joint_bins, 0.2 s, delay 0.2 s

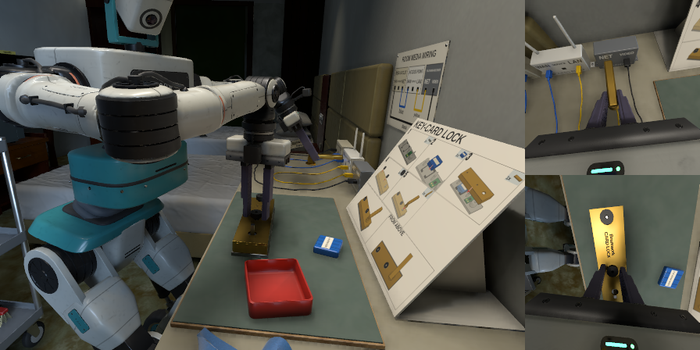R joints 87 18 -84 104 -91 96 -4, 389 -20 60, 0 -1 -100, 100 1 0, 33. L joints 108 92 -104 135 -118 75 61, 435 401 104, 55 14 -82, 26 -97 0, 21. Torso joints 238. Base. Camera 609 -606 344, -32 90 -30, 94 35 4

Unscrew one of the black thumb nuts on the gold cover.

127 127 129 127 128 129 211 65 128 128 128 128 128 128 128 23 128 128 128 128
